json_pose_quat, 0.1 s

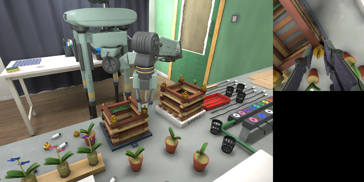R 668 -37 139, 0 0 -100, 55 84 0, 22. Base. Camera 1097 -298 471, -79 41 -46, 47 88 -1
{"arm": {"position": [0.668, -0.037, 0.139], "rotation": [0.001, 0.285, 0.959, -0.002], "gripper": 0.022}, "base": [0.000, 0.000, 0.000]}

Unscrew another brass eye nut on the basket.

{"arm": {"rotation": [0.001, 0.027, 1.000, -0.002], "gripper": 0.018}}
